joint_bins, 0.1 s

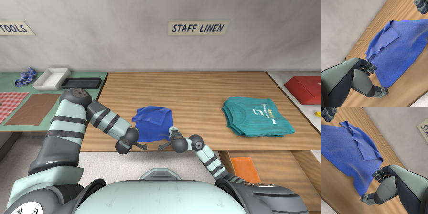R joints 5 18 147 130 58 94 -87, 360 -65 864, 1 0 -100, 100 3 1, 54, tips 12 6 104, 17 72 105, 3 73 105, -10 73 102. L joints 92 19 49 135 82 60 37, 356 147 863, 1 0 -100, -100 -3 -1, 54, tips 12 -6 105, 18 -72 106, 3 -72 105, -11 -73 102. Torso joints 794. Base. Head 0 55. Camera 125 1 1517, 57 0 -82, 0 -100 0

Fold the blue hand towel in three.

132 132 122 126 127 126 134 171 128 128 128 128 128 128 128 128 128 128 128 128 128 128 125 126 122 130 124 171 128 128 128 128 128 128 128 128 128 128 128 128 128 128 128 128 128 128
